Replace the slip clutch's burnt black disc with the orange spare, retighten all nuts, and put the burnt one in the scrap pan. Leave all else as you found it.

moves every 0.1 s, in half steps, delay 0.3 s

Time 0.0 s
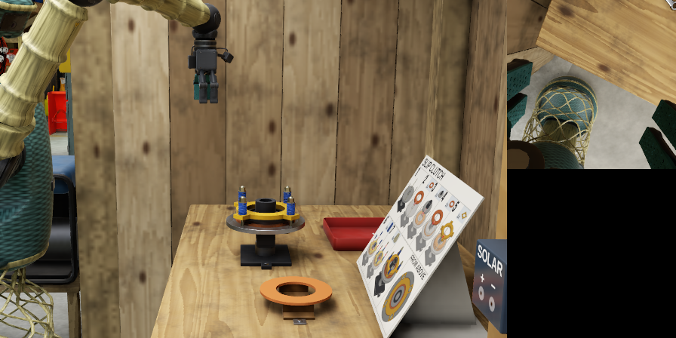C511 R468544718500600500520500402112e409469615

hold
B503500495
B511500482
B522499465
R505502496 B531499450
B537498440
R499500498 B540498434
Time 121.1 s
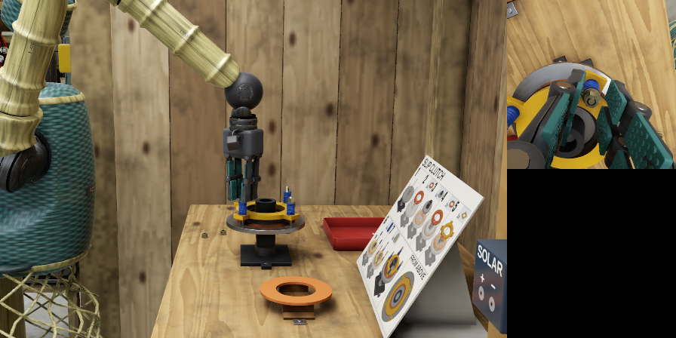C511 R496586616500600500418500557025e399457610

R500498503
R500498503
hold
hold
R500500500500500500475
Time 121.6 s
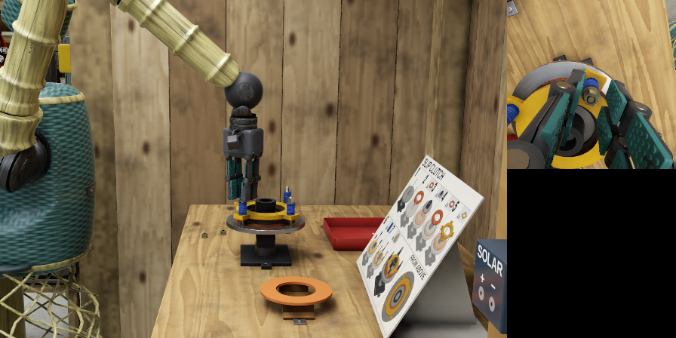C511 R496586617500600500418500557025e399457611

hold
hold
hold
R500500503500488500500
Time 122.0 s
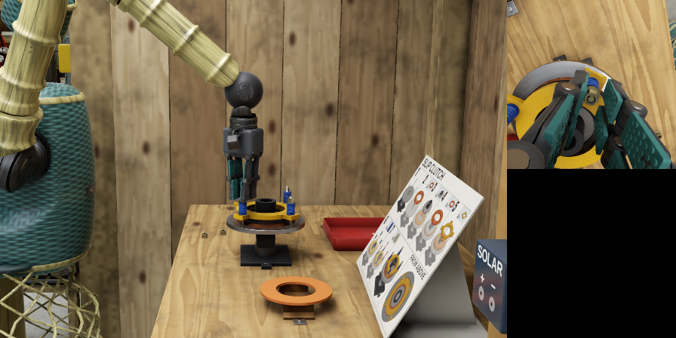C511 R496586617500600500418500557011e399457611

R500498503501448502500e495516443
R500498503501406502500e492530403
R500498503503386500500
R501498504503384500500e496544389
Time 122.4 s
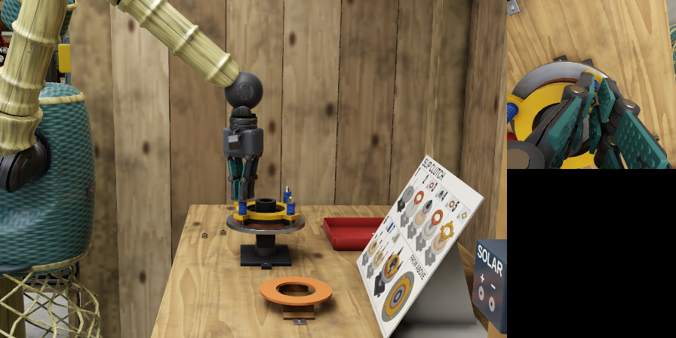C511 R496586616500600499414500550008e399457610

R501498504501386502500e500550391
R501498504503384500500
R501498504503386500500e502558405
R501498504503386500500
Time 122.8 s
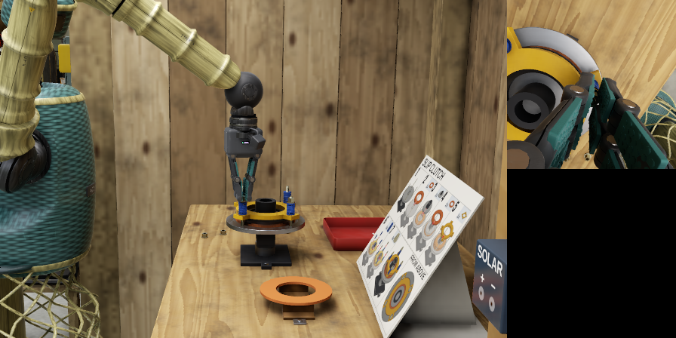C511 R496586616500600499404500471008e398464590

R501498504504384502500e505564415
R501498504501384502500e509566423
R501496504501384502500
R501496504501384502500e508562440
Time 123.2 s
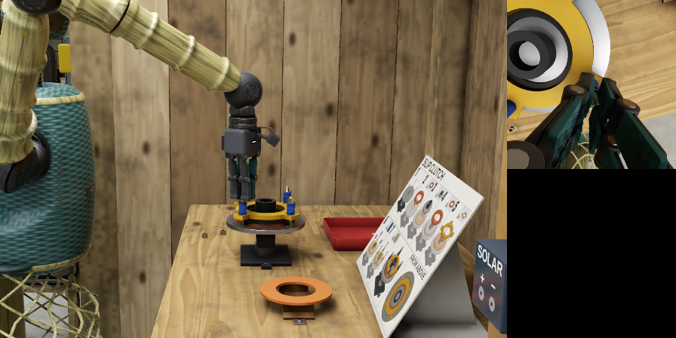C511 R496586616500600499459499409008e398475571

R501496504501386502500
R501496504501386502500
R501496504501388502500e511552458
R501496504501388502500
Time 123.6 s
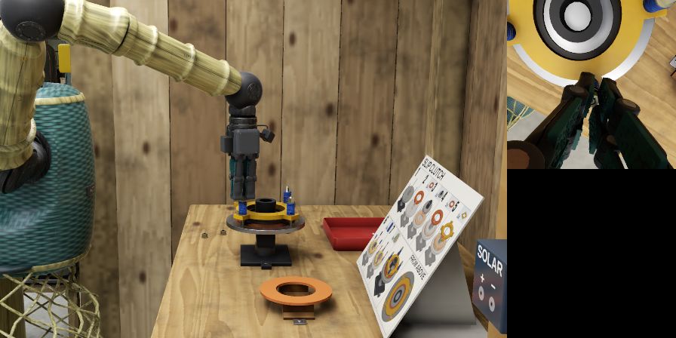C511 R496586616500600499542499409008e400488557

R501496504501388502500
R501496504501390502500e509546471
R501496504503392500500
R501496504503390500500
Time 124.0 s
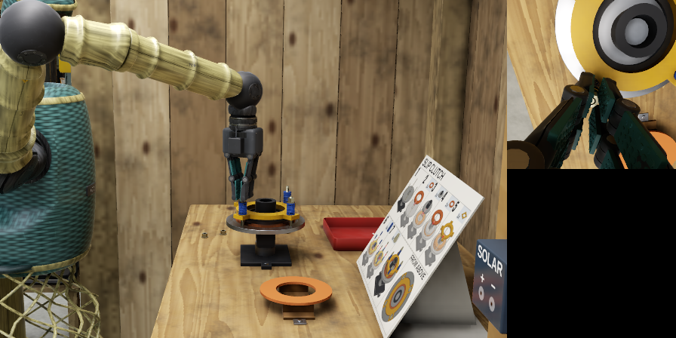C511 R496586616500600499596500471008e402499548

R501496504501390502500e510538478
R501496504501390502500
R501496504501392502500
R501496504503392500500e507534483
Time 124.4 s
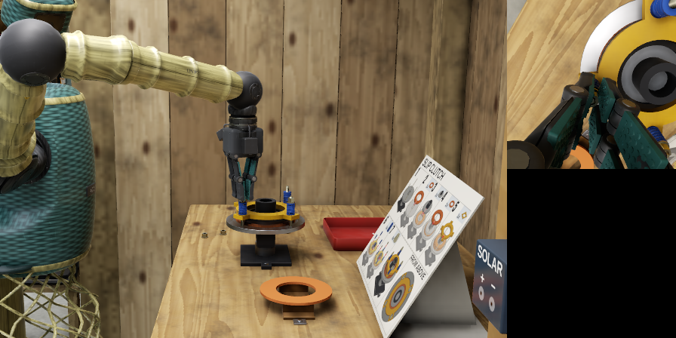C511 R496586616500600499587500549008e403507543

R501496504503412500500
R501496504501444502500
R501496504500472500517
hold
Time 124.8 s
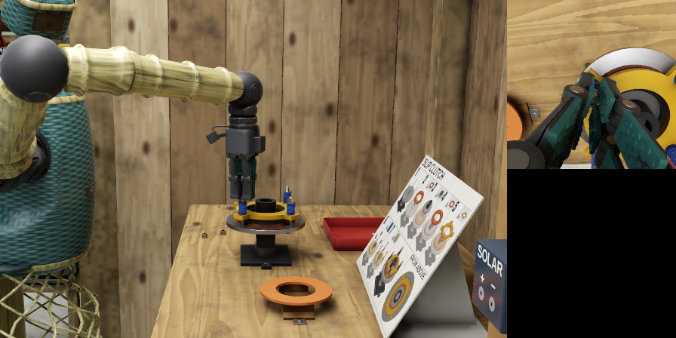C511 R496586616500600500527500596008e405514539

hold
R500500500501500502500
R500500500501522502500e499502498
R500500500500566500500
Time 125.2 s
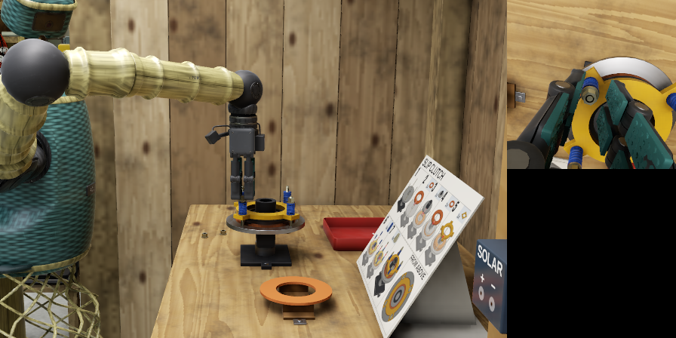C511 R496586617500600500508500600025e406516539

R498500501500596500500e494476511
R498498504500606500500
R500498503499606498500e492470515
R500500500499606498500
